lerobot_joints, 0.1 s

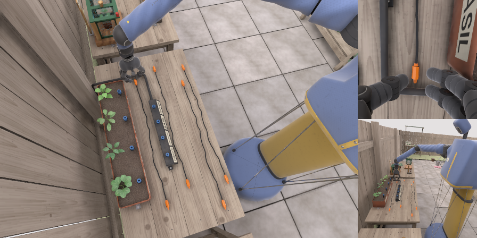R joints 84 59 -123 65 -53 12 107, 738 -750 81, 0 0 -100, 99 -11 0, 27, tips 0 -25 176, 15 24 178, -15 24 178. Torso joints 934. Base. Camera 813 -18 1170, -19 -33 -93, -92 39 5
{"j1.pos": 83.8, "j2.pos": 59.4, "j3.pos": -122.8, "j4.pos": 65.3, "j5.pos": -53.3, "j6.pos": 11.9, "j7.pos": 107.3, "grip.pos": 18, "thumb_x.pos": 0.0, "thumb_y.pos": -25.3, "thumb_z.pos": 176.5, "index_x.pos": 15.2, "index_y.pos": 23.8, "index_z.pos": 178.2, "middle_x.pos": -15.2, "middle_y.pos": 23.8, "middle_z.pos": 178.2, "t1.pos": 934.0, "forward.pos": 0.0, "left.pos": 0.0, "turn_left.pos": 0.0}

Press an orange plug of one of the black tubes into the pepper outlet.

{"j1.pos": 81.6, "j2.pos": 58.6, "j3.pos": -122.4, "j4.pos": 63.5, "j5.pos": -51.8, "j6.pos": 12.3, "j7.pos": 106.9, "grip.pos": 18, "thumb_x.pos": 0.0, "thumb_y.pos": -25.9, "thumb_z.pos": 176.4, "index_x.pos": 15.2, "index_y.pos": 24.5, "index_z.pos": 178.3, "middle_x.pos": -15.2, "middle_y.pos": 24.5, "middle_z.pos": 178.3, "t1.pos": 933.8, "forward.pos": 0.0, "left.pos": 0.1, "turn_left.pos": 0.0}
